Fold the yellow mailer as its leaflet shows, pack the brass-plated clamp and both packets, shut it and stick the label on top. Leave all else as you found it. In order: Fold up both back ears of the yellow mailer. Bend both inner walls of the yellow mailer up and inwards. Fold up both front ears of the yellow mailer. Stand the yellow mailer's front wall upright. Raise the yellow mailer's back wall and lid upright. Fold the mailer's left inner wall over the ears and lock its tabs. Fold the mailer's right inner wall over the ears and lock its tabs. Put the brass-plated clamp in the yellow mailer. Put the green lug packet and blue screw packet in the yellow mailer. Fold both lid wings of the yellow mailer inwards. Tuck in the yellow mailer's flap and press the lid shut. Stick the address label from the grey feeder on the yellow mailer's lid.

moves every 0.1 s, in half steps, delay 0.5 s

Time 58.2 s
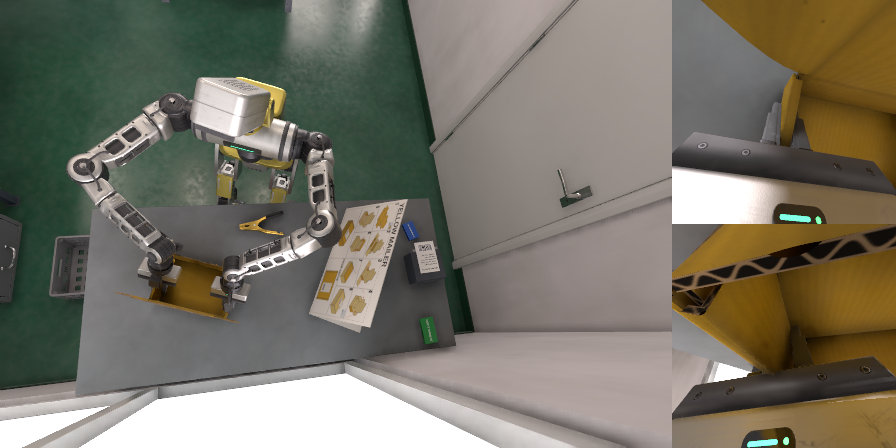C570 R412817278480588458597511477017e373755351 L468816265488588454403500524009e535740314

R487530495
R486532497
R486532497
R486534497
R487536495
hold
R487538495497500501493
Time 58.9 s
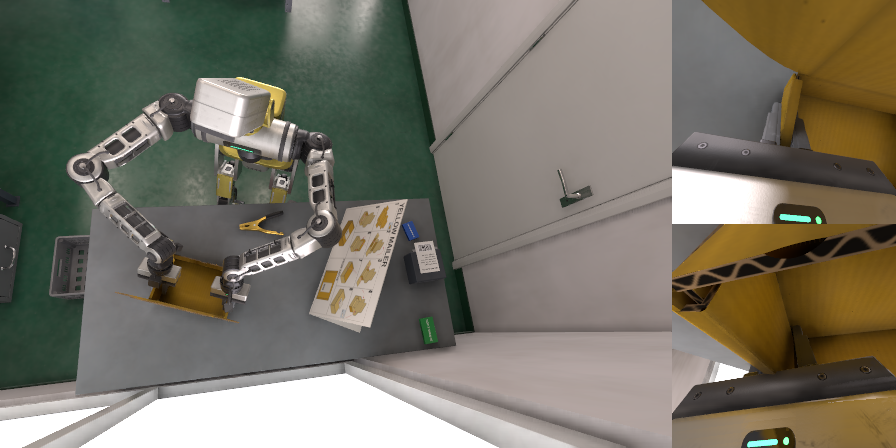C570 R412817279480588458597511477025e373755351 L468816265488588454403500524009e535740314

hold
hold
hold
hold
R487536495498500504496
R487538495
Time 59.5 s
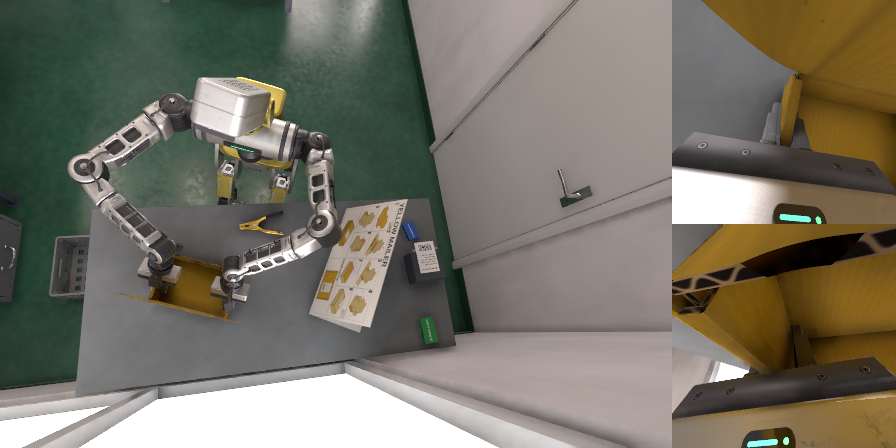C570 R412817279479588458597512477020e373755351 L468816265488588454403500524009e535740314

hold
hold
R489528494498500504503
R490512493
R495496493496500495520
R502482496491500482500
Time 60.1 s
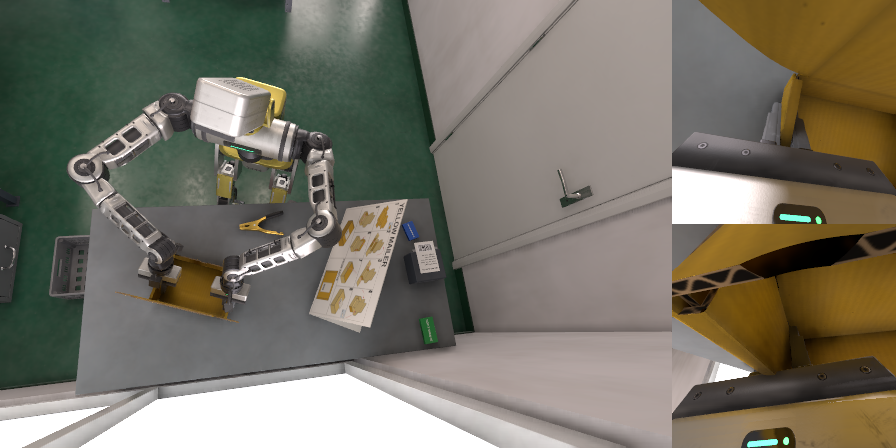C570 R412817279480588458597511477016e373755351 L468816265488588454403500524009e535740314

R504480502490500479500
R505488503
hold
hold
hold
R499502497501500498500 L500504500503502499527
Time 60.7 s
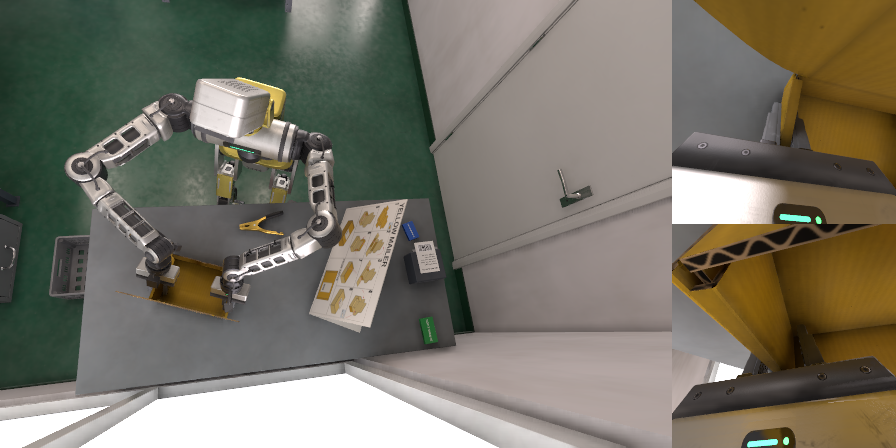C570 R412814278486589456597503476036e369755354 L468816265489588454403500524009e536739314

R501492498 L500484500e503486504
R500462504 L501448503e509470509
R504428513 L505416512500500500540e519454516
R514414525501502498500 L518406525500500500540e534448522
R530418538504508497510 L533412535500500500512e549448528
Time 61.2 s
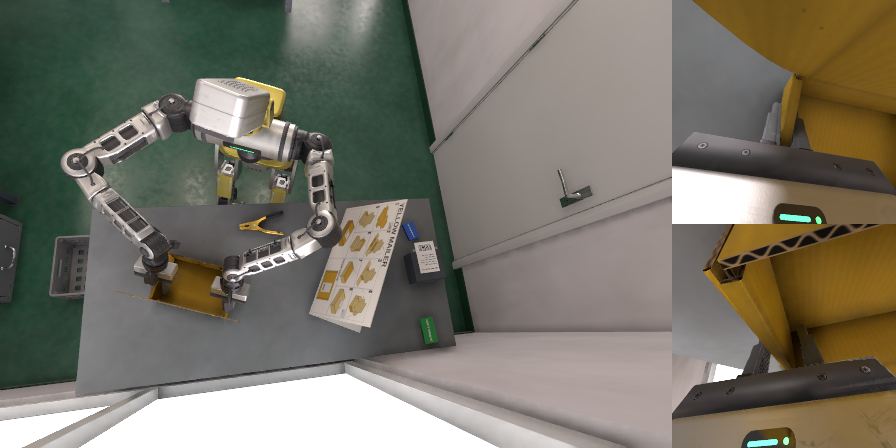C570 R413813279489588454597500477036e369755355 L468816265488588454403500524009e536739314

R557448559506518492500 L563442553e576460532
R583480575508524488500 L584474564e593476537
R593502582510530485500 L583494561e589488537
R596508584509534482500 L565498548
R596516584510536480500 L535500527
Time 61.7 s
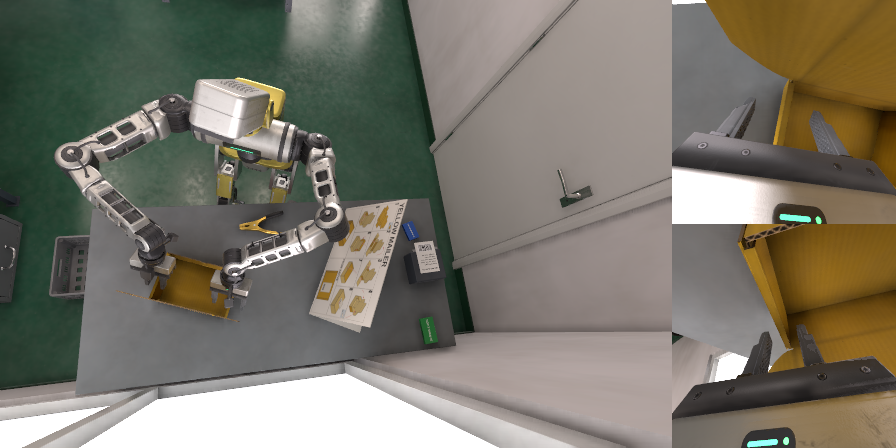C570 R414798282489589455597499475037e368749356 L470798268488588454403500525078e540731317

R596520584512536481500 L512502508
R594524583514536482500e559500461
R594526580513536484500
R595526578515534485500
R596528579515534485500 L500500500
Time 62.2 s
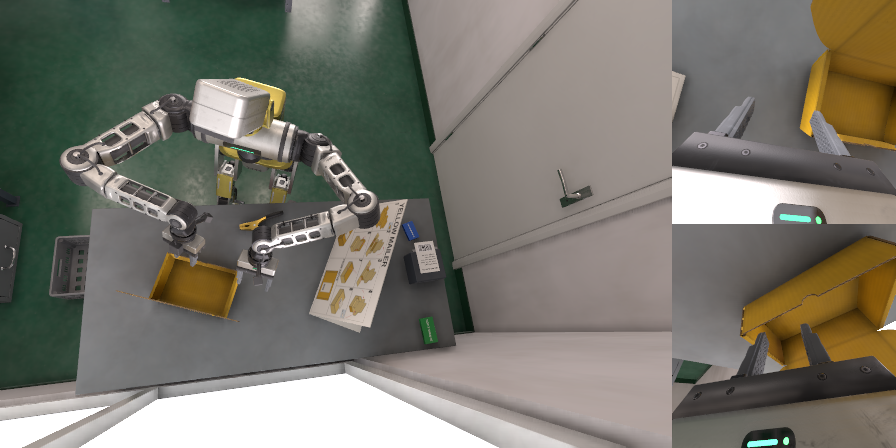C570 R437794303491593464587490451046e374744351 L488792282488588454403500525078e561724326

R597528578516534486500
R599526574517532489500
R599522570520528492500
R597520564522526493500
R585514553519520494500
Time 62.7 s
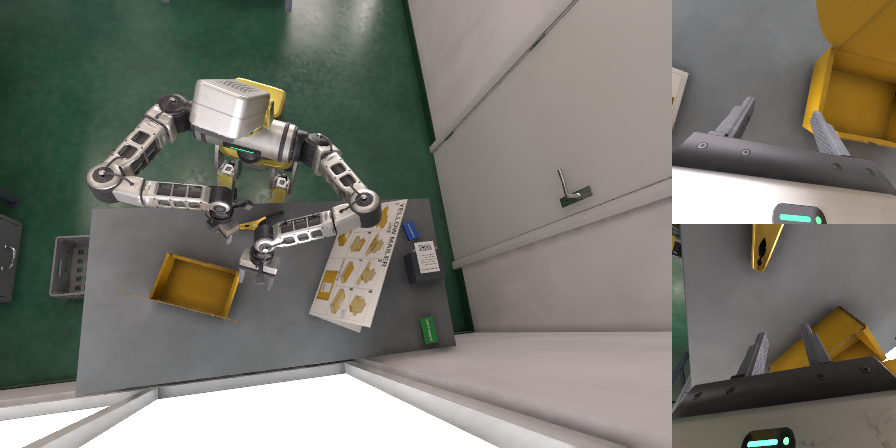C570 R463801324495597478565486425046e391745340 L489792283489588455403500525078e562725327

R566510539513514496500
R535506520507508499500
R512502508
R500500500
hold
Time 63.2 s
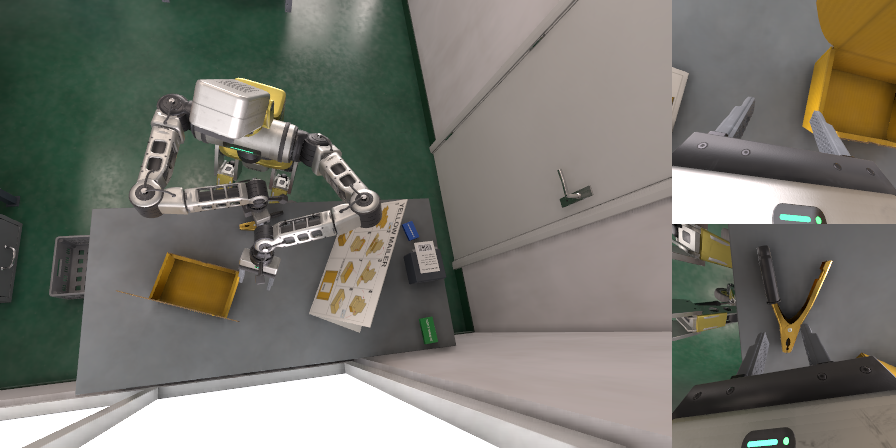C570 R489807343499600495542496409046e416750333 L489792283489588455403500525078e562725327

hold
hold
R500500500
R500498500 L502498501
hold
hold
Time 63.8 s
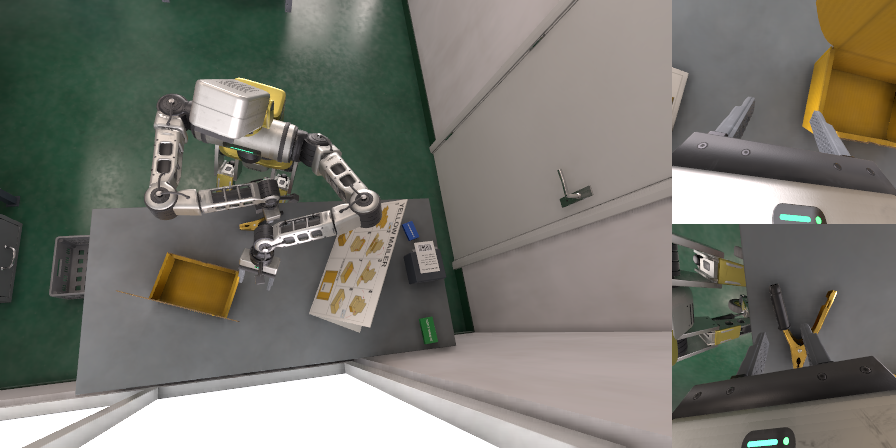C570 R495808346499600500537500407046e425752333 L489792283489588455403500525078e562725327

hold
R504526502500502500500
R508550502
R505556503501502498500
R502544501499502497460
R500528500500500500460
R500514500500500500465
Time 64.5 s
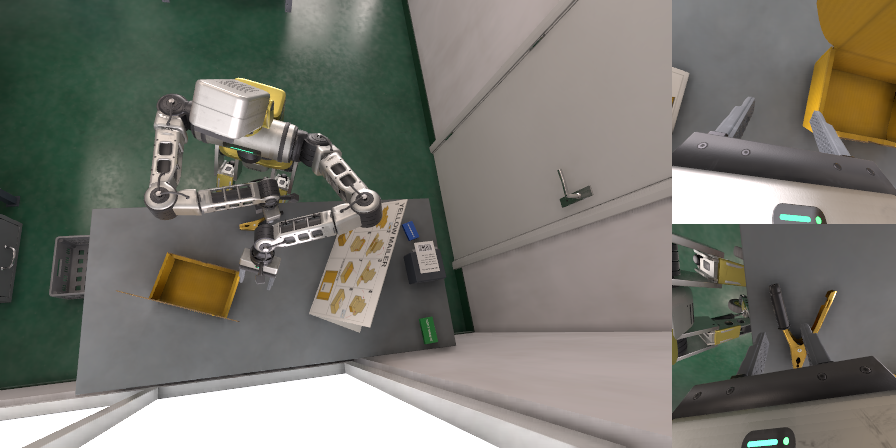C570 R495809347499600500537500407046e425753333 L489792283489588455403500525078e562725327

R501506498
R501502498
R501496498
R503486499
R512460499
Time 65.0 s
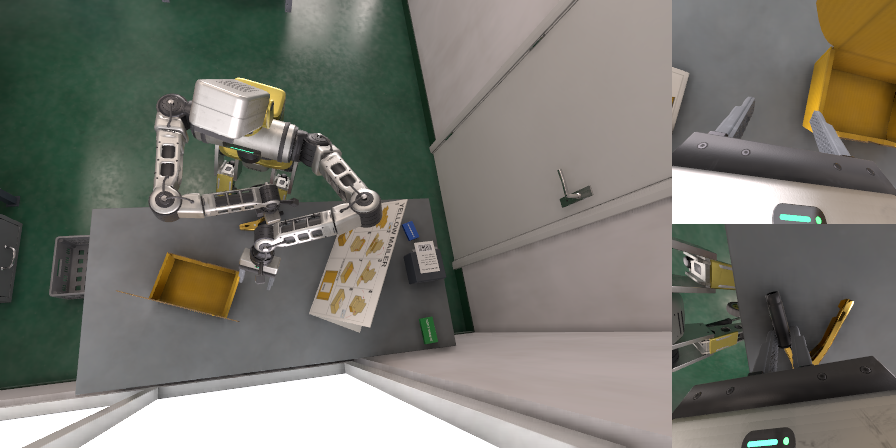C570 R496818347500600500536500407018e426758333 L489792283489588455403500525078e562725327

R521436499
R524428497
R520438497
R512464499
hold
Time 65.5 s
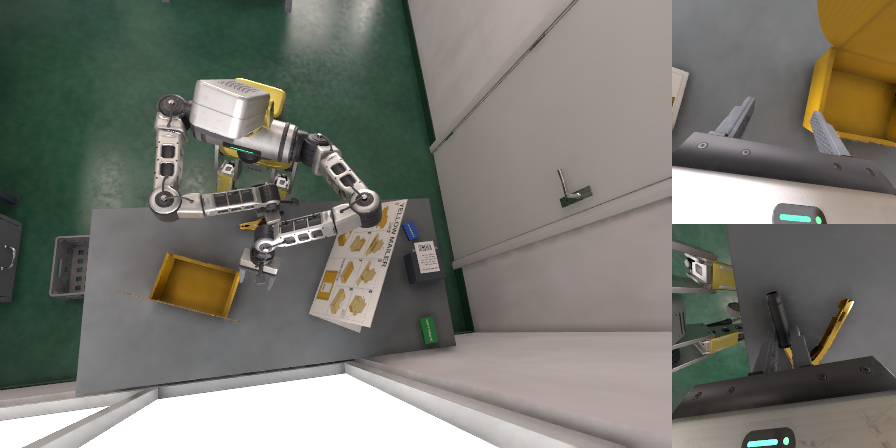C570 R497816347500600500536500407018e426757333 L489792283489588455403500525078e562725327

hold
hold
R474496489493504496500
R446490479484510492500
R421484466478516486500
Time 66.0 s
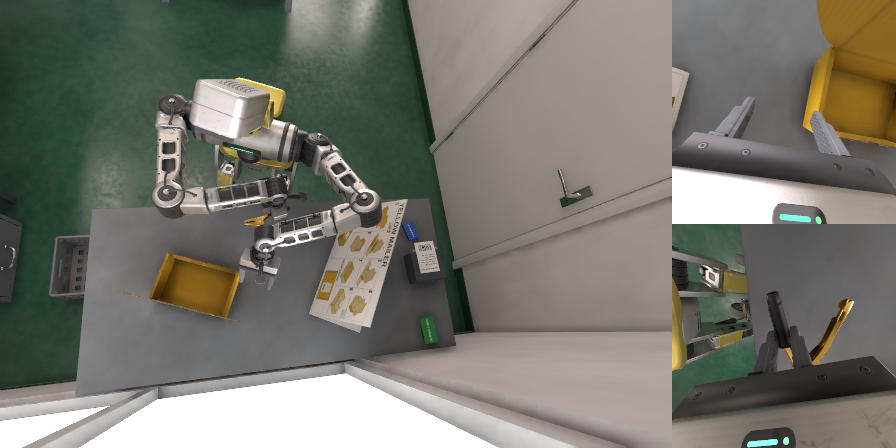C570 R501802346500600500536500407018e430750333 L489792283489588455403500525078e562725327

R409480455477518484500
R402476442481520484500
R402474433487522486500
R406472424491522491500
R412472418495522493500
R418474410500524496500
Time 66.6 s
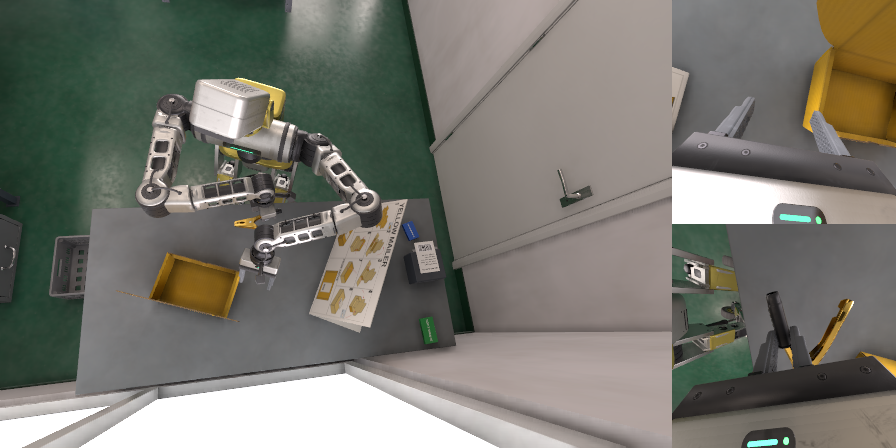C570 R489800341507599488527486405018e411747334 L489792283488588455403500525078e562725327

R429476402507526499500
R444482394516524504500
R460492391522522509500
R475506397525518513500
R487516403524514515500
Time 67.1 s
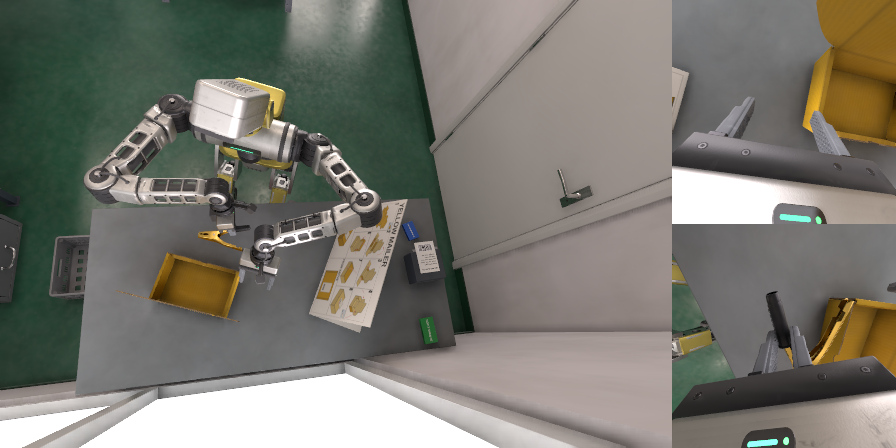C570 R466794324514596476508475404018e387748342 L489792283488588455403500525078e562725327

R494540425518508514500
R498574452511504510500
R501596476506502505500
R502602492
R503586499
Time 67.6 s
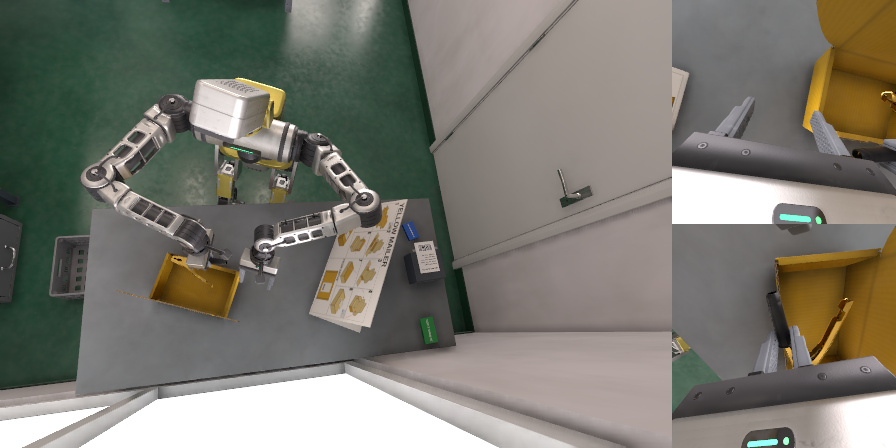C570 R452791297506599490488491401018e389748341 L489792283489588455403500525078e562725327

R502562501499500502516
R502534501
R500514500
R500504500
hold
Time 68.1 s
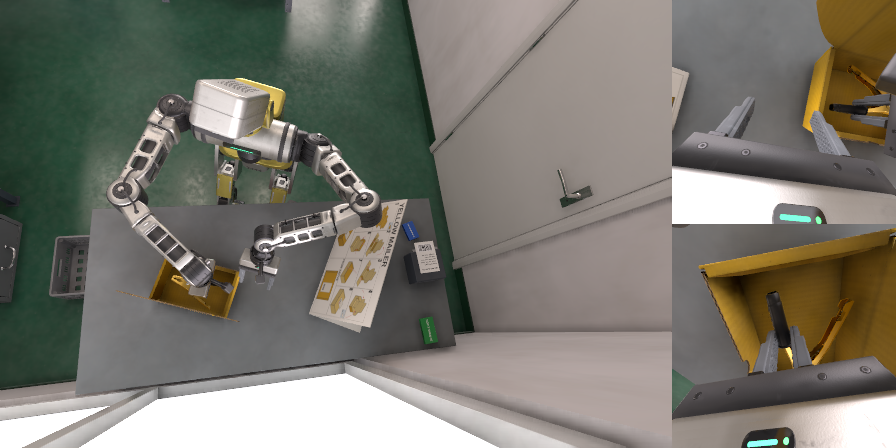C570 R451810285499600501484501401018e400756336 L489792283489588455403500525078e562725327

hold
hold
hold
hold
R502498501
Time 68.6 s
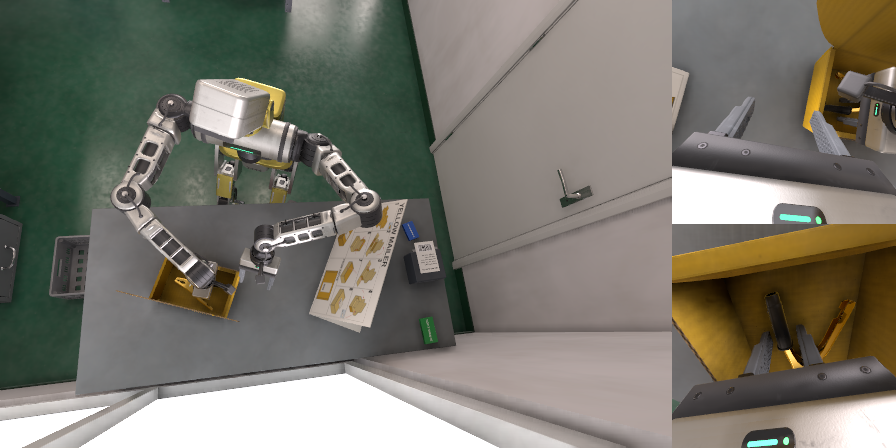C570 R451819285499600500484500401034e401761336 L489792283489588455403500525078e562725327

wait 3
R500476500
R500448500 L501496498
R500420500 L503474495502494501500
R497406501499500497539 L505446491504486502500
R486406506497500492500 L509418487507480504500e496470516
R470422514498500486500 L512398481509476505500e490462520
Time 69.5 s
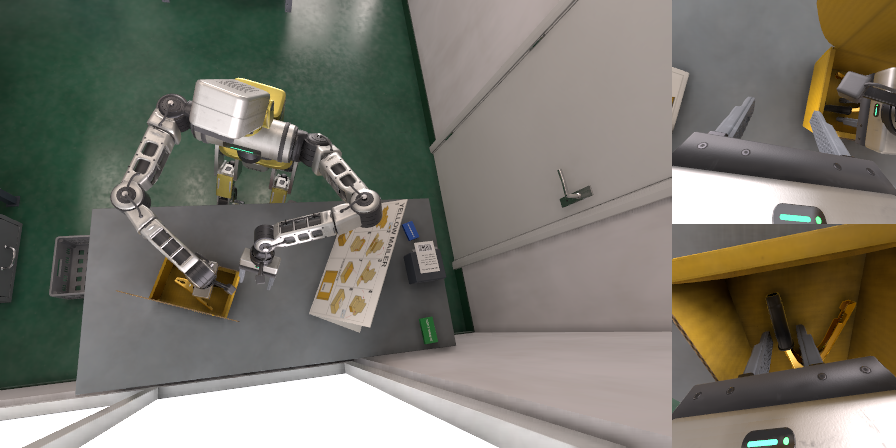C570 R451817285499600500484500401034e401760336 L489792283489588455403500525078e562725327

R445454523497500471500 L512388477510470503500
R428482530493502461500 L513386475510468503500
R428498530494502463500 L514384473510464503500
R447500524497502471500 L517384473508462502500e452460509
R473500513498500483500 L520388470508460502500e439460509
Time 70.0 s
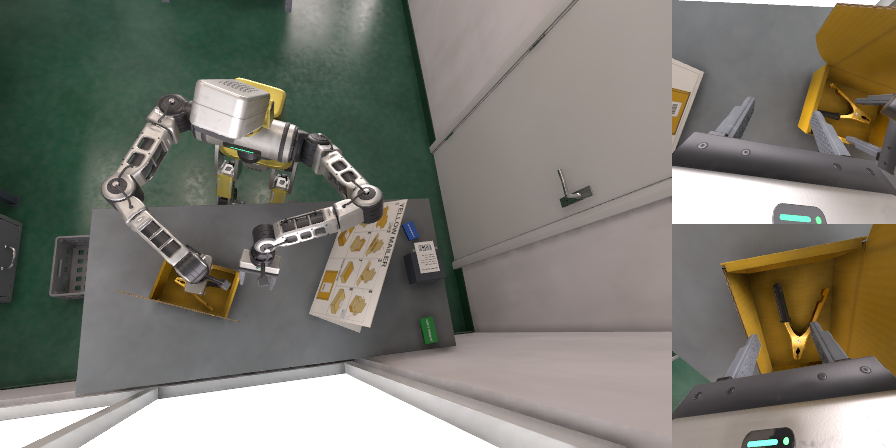C570 R449796286503600499484499401073e399751336 L491779280492590457401497514078e562721329

L519396467508458502500e430468504
L517414473506464501500
L514434478504470500500
R500500500 L507464486
L503488495500494500500
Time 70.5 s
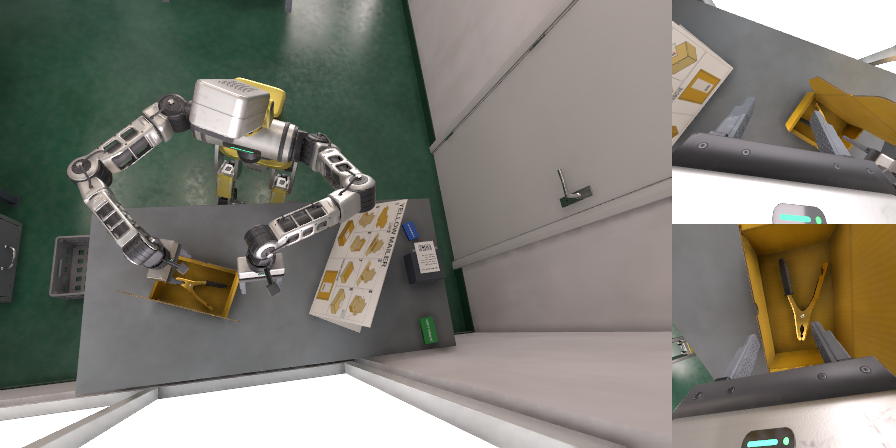C570 R434792293531595494483499402073e374755350 L495748273502593464402495481078e554711333

hold
hold
hold
B499500497
B498500491
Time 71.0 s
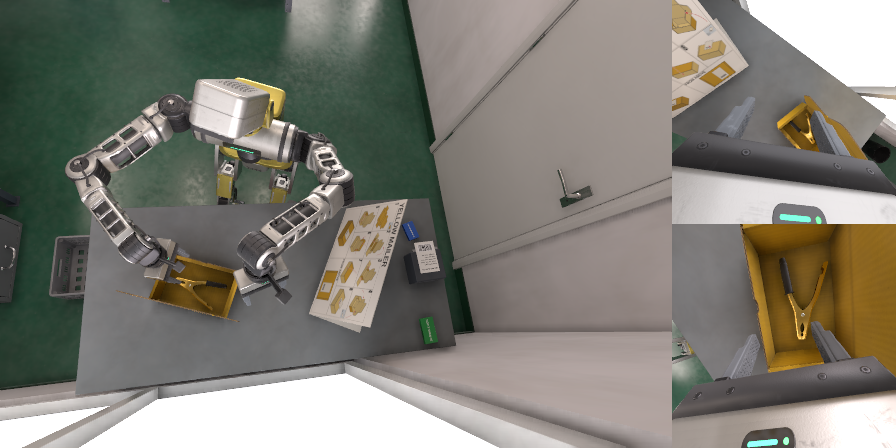C570 R434792293532595494483499401073e372756351 L497731268509595470410496457078e538706333

B497500483
B496500476
L498500499 B495500470
R499500502 L498500499 B494500464
B492500457
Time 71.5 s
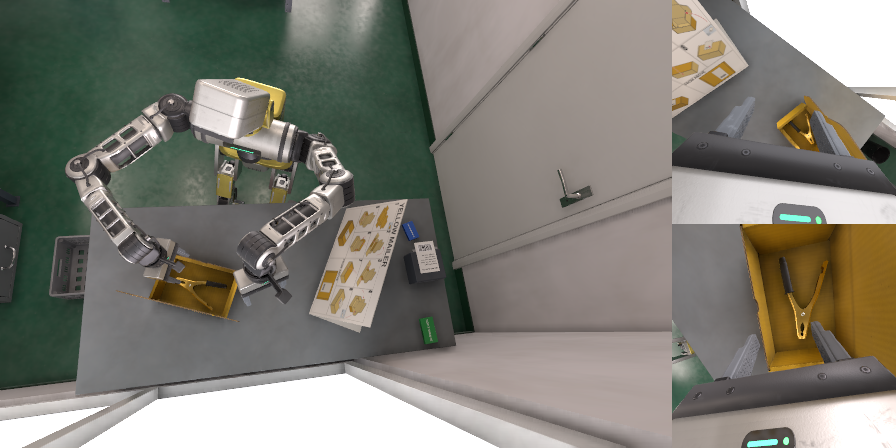C570 R433792293532595494483499402073e372756352 L497731268509595470410495458078e538706333

R497500501 B491501451
B491501446
L499500502 B490501441
B489500436
B488500431
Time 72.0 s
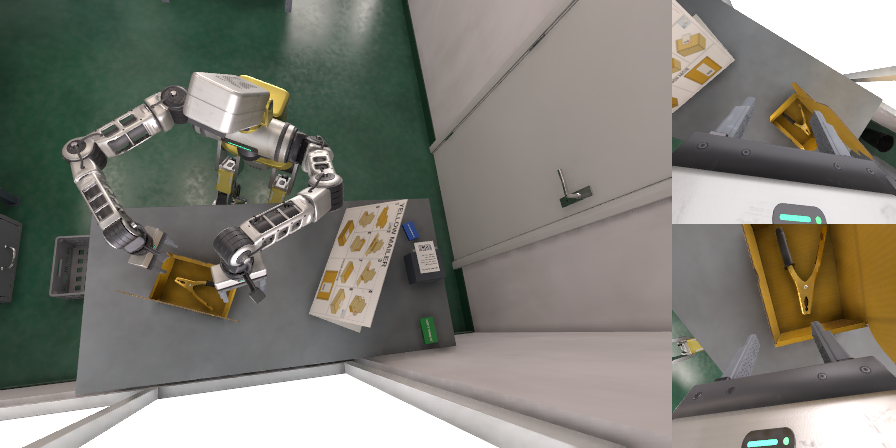C570 R422792301531595490472499404073e368756364 L482731269506595469406495467078e531706330

B488501427
L498500499 B487501423
R500500500 B486501421
R499500502500502500500 B486501418
B486501416
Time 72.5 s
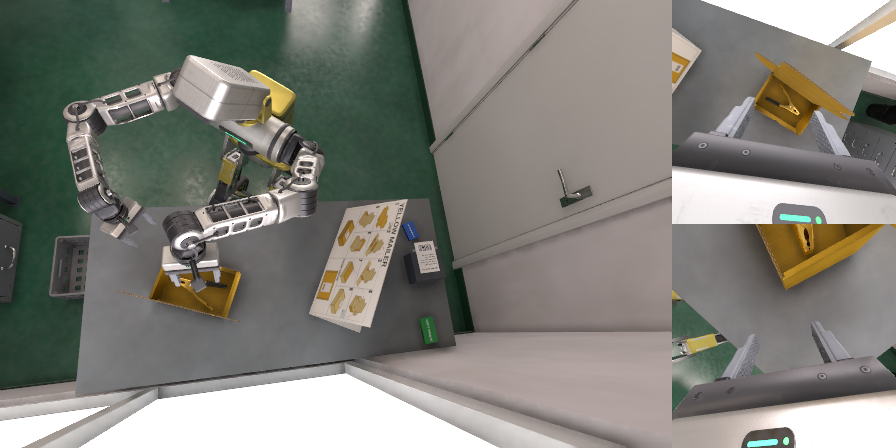C570 R401792322528595484452499412073e362756393 L454731277499595469401495489078e515706326

B485501415
B485501415
B485501414
B486502414
B486502415
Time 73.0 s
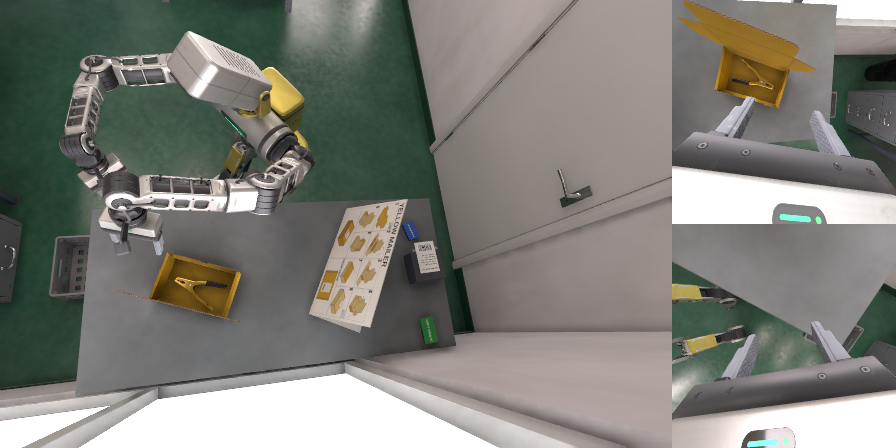C570 R380792359521595476426499433073e367756442 L415731300489595471402495521078e487706326

B486501416
B486500418
B486501421
B487501424
B487501428
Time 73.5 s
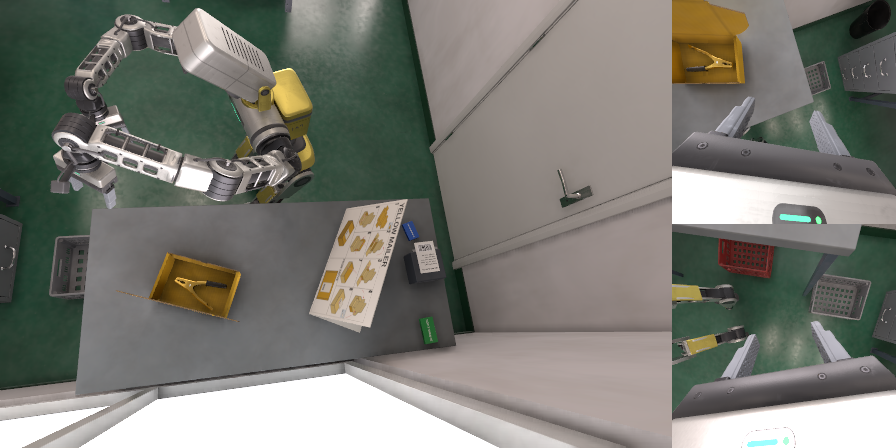C570 R372792400512595470409499460073e386756483 L387731333481595475414496551078e463706335

B488501432
B489501436
L501500498 B490500440
B491500446
B492500452
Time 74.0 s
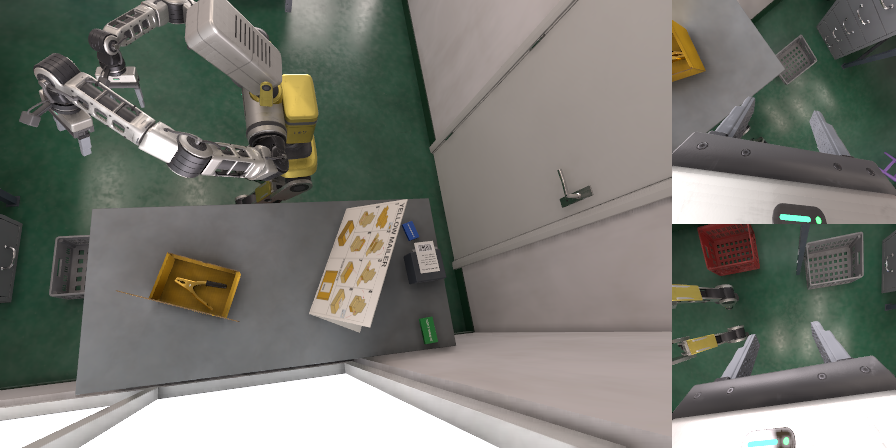C570 R375792434504595468401499485073e408756509 L372731366475595481430495571078e448706347

R499500497 B493501458
L499500497 B494501464
B495500470
B496500477
L501500498 B497500484
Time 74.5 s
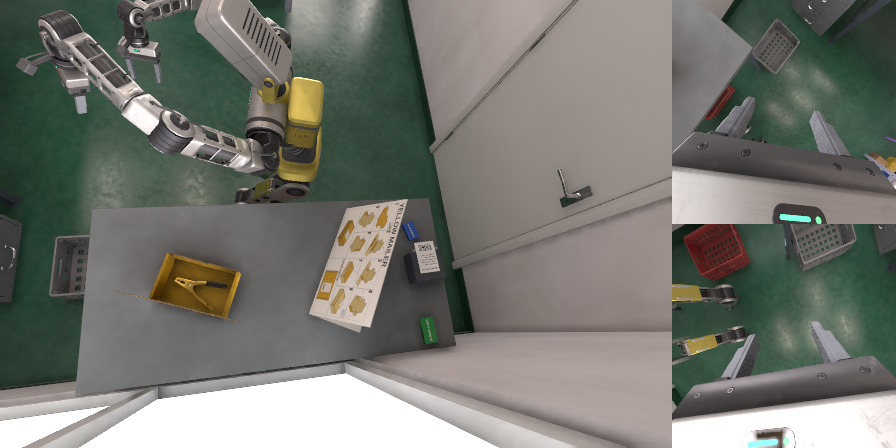C570 R385792462497595468400499507073e434756528 L367731396471595487448496585078e436706361

R499500497500498500500 B498500491
hold
hold
hold
B498500501
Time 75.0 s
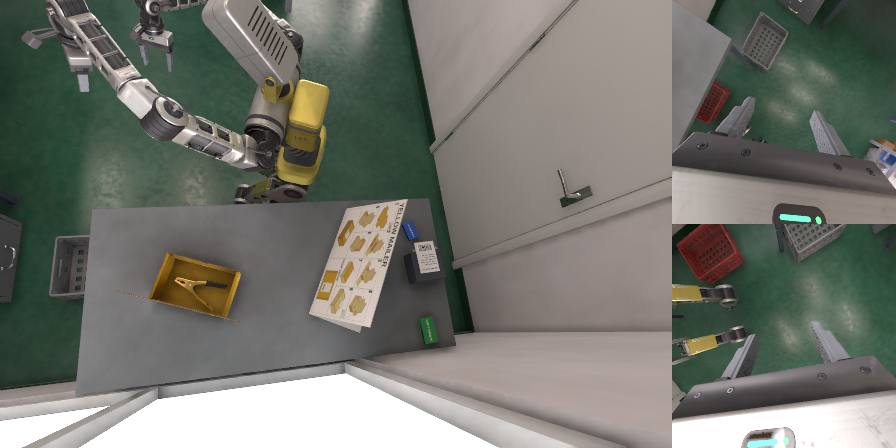C570 R392792475493595468402499519073e450756535 L366731411470595491458496591078e431706370

B490500504
B478500510
B465499517
B454499523
B446499528
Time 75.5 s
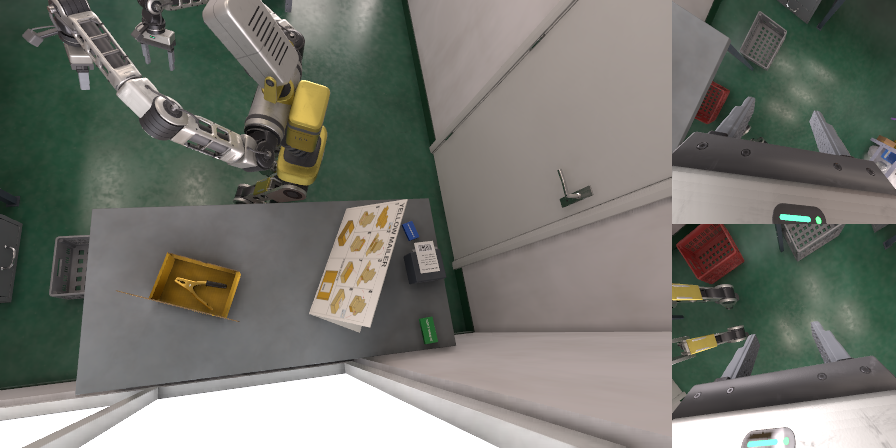C570 R393792476493595468402499519073e452756536 L367731412470595491459495591078e431706370

R501498498 B440499531
L502498496 B436498533
B435498533
B437498532
L499502502 B443498529
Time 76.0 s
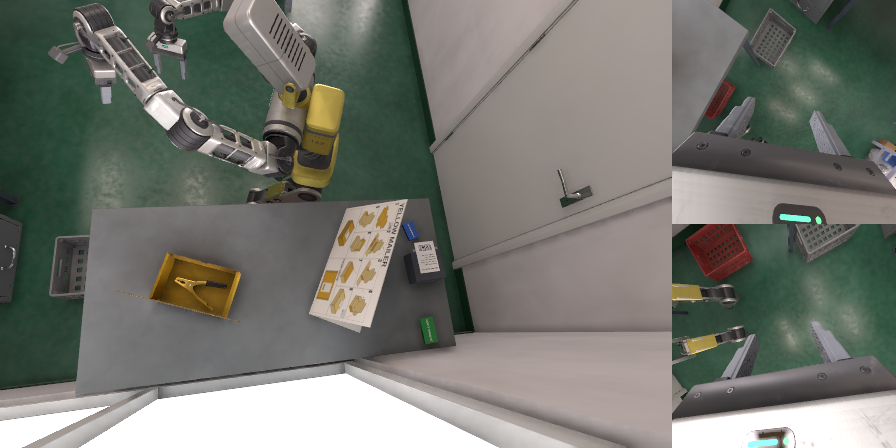C570 R406792466495595468401499513073e461756531 L384731402471595489454496589078e447706364

B451498525
B460499520
B471500515
R499502502 L497500501 B484500509
hold
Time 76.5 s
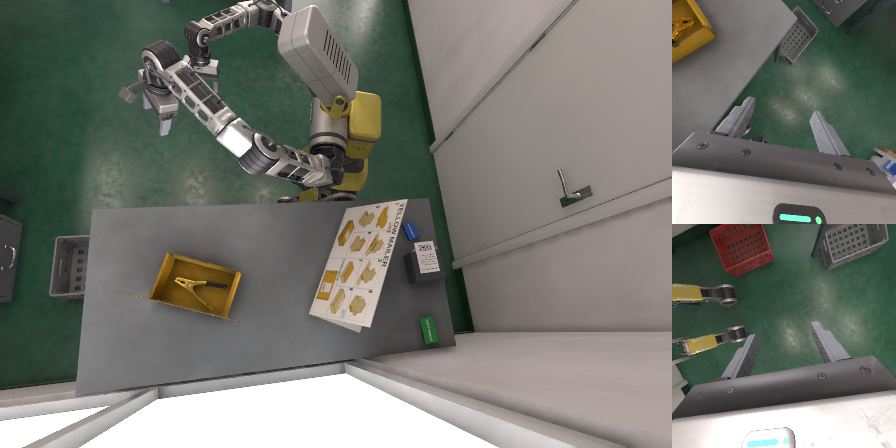C570 R439792447499595468400499500073e486756518 L425731380472595486443495582078e496706350

B500500500
L497502501 B500500500
B497500501
B496500502
B495500502
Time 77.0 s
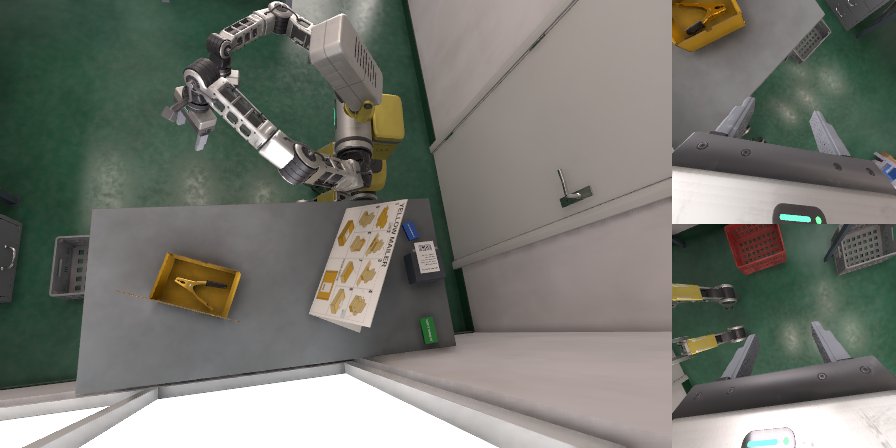C570 R451792442501595468400499496073e495756514 L441731374472595485439495579078e512706348

B494500503
B493500503
B493500504
B492500504
B491500504
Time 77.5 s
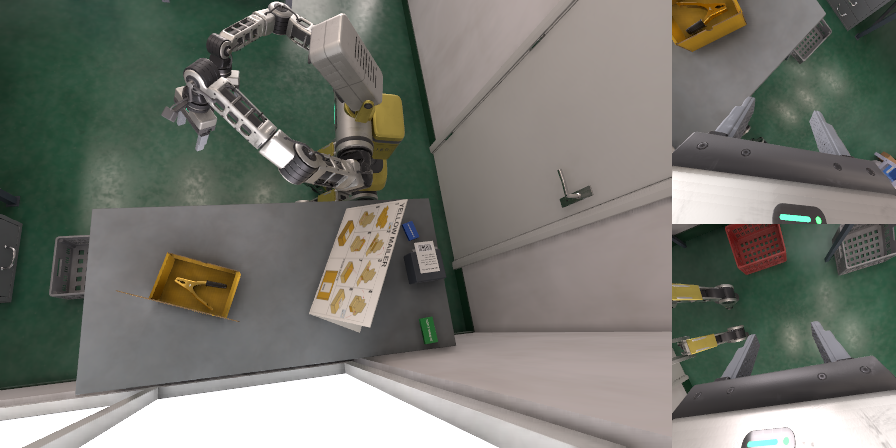C570 R452792442501595468400499495073e495756514 L441731374473595484439495579078e513706348

B491500504
B491500505
B490500505
B490500505
B489500506
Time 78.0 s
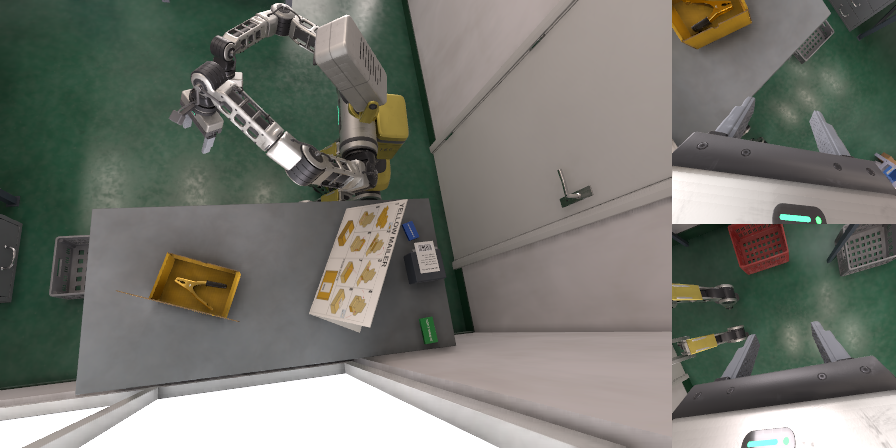C570 R455792440501595468400499494073e498756513 L446731372473595484438495578078e518706347

B489500506
B489500506
B489500505
B489500505
B489500505
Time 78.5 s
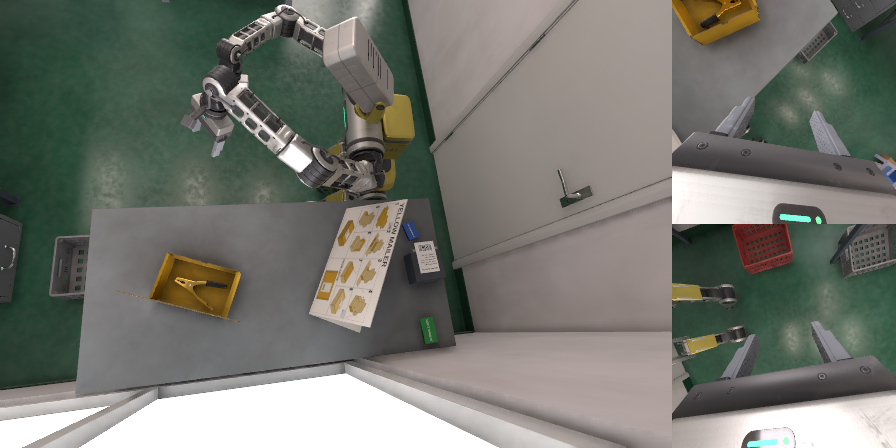C570 R461792438502595468400499492073e502756512 L453731370473595483436495577078e526706346

B490500506
B490500506
B490500505
B490500505
B491500504
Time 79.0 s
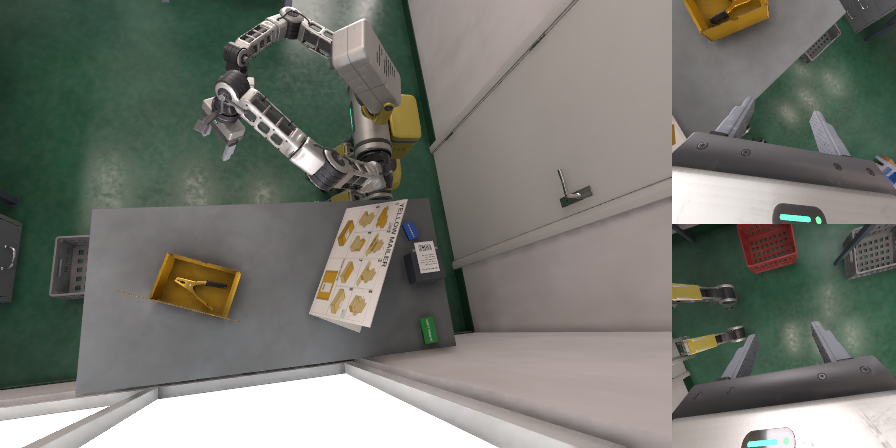C570 R466792436503595468400499490073e505756511 L459731367474595483435495575078e532706345

B492500504
B493500504
B493500504
B493500503
B494500503
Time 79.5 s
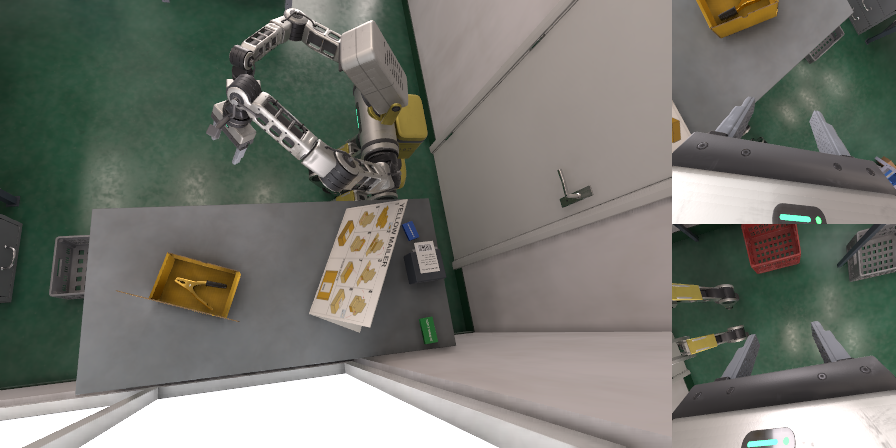C570 R471792434503595468401499488073e509756509 L466731365474595482433495574078e539706345

B496500502
B497500502
B497500501
hold
hold
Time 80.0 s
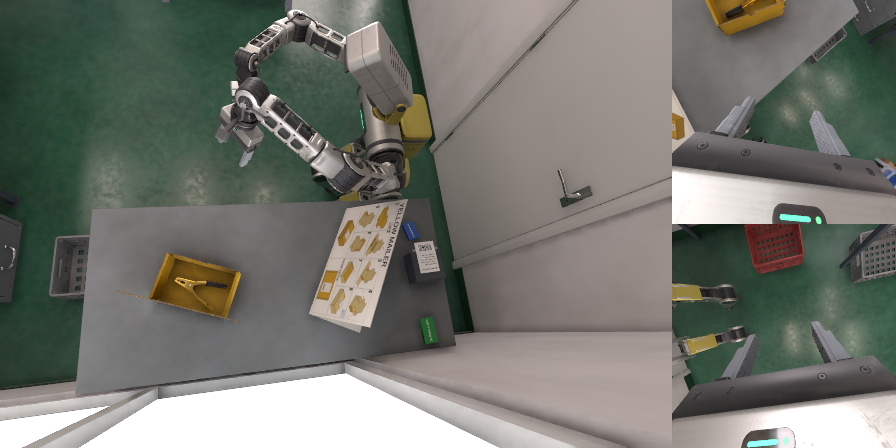C570 R475792433504595468401499487073e512756509 L470731364474595482432495573078e544706344

hold
hold
hold
hold
hold
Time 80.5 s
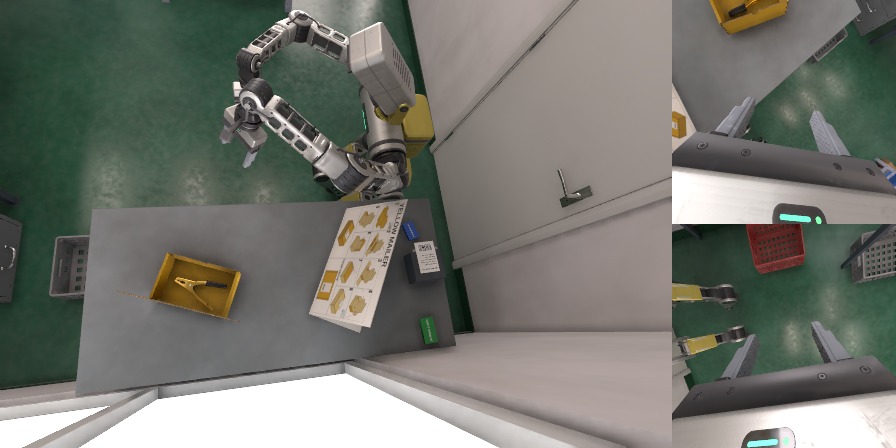C570 R476792432504595468401499486073e513756508 L472731364474595482432495573078e546706344

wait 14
R500492500e500492500 L500492500e500492500
R500478500e500478500 L500478500e500478500
R500460500e500462500 L500462500e499464502
R500450500e500454500 L500450500e500456504
R500448500e499452497 L500446500e499454506
R500454500e500456500 L500452500e499456502
R500458500e500458500 L500458500e500458500
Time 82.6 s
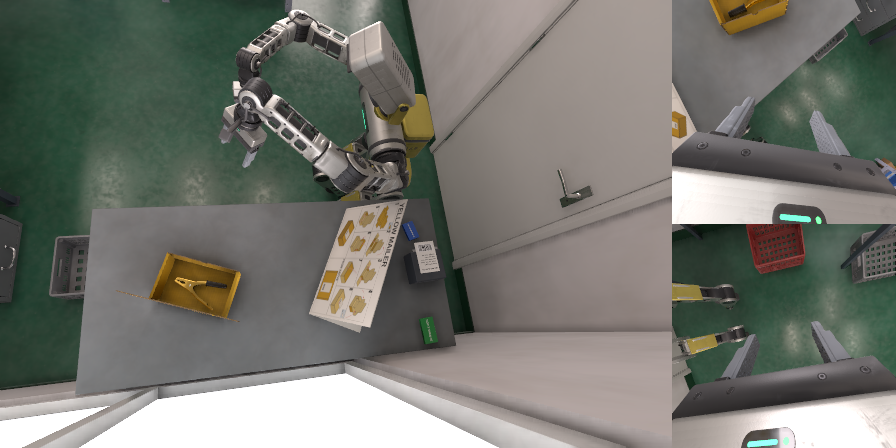C570 R476791432504595468401499486073e513756508 L472730364474595482432495573078e546706344

R500466500e500462500 L500468500e500460496
R500480500e501474503 L500482500e502470492
hold
hold
hold
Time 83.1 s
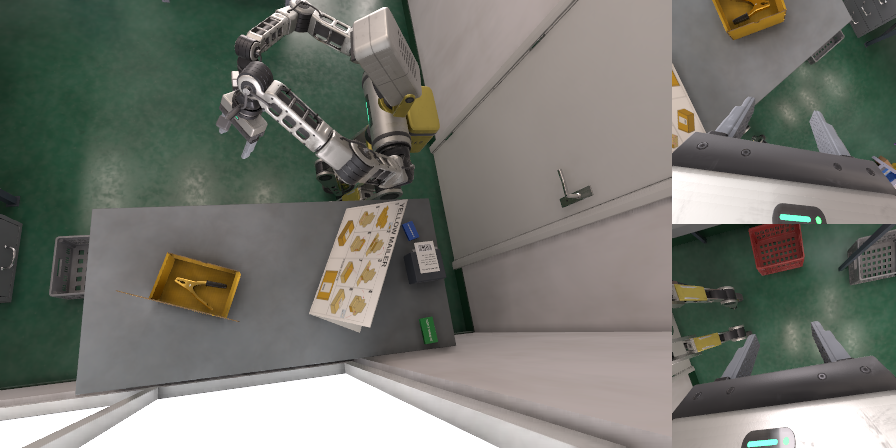C570 R476778432504595468401499486073e513744508 L472717364474595482432495573078e546695345

hold
hold
B500500505
B500500516
B500500531
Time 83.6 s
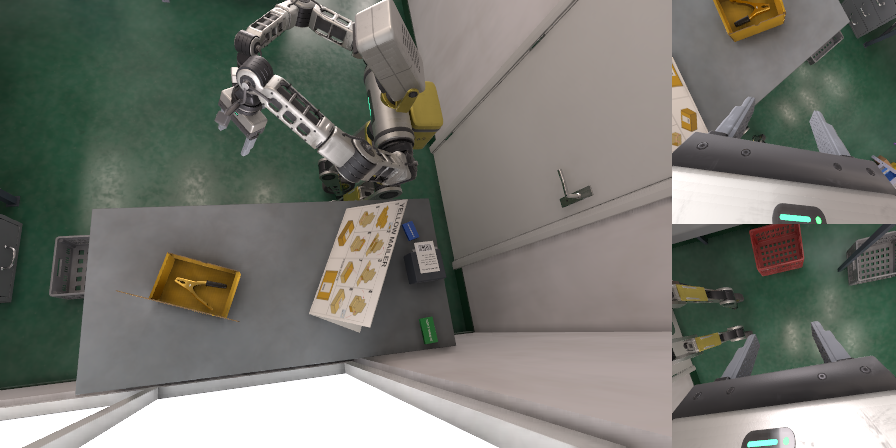C570 R476775432504595468401499486073e513739508 L472714363474595482432495573078e546689344

R500500496 B500500546
L502500496 B500500558
B500500566
B500500571
L501498498 B500500574
